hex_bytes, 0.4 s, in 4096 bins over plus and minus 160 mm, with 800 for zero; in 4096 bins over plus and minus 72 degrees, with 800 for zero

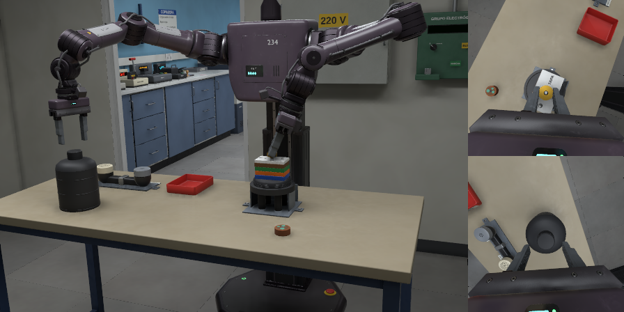R -495 287 1517, 0 100 0, -68 0 -74, 65. L 101 330 1443, -39 92 3, 8 0 100, 26. Base. Camera 501, -1 23 97, 100 3 0

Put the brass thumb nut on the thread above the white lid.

7FB7FF80080080080067C8027F98017A58018DA9BB800800800
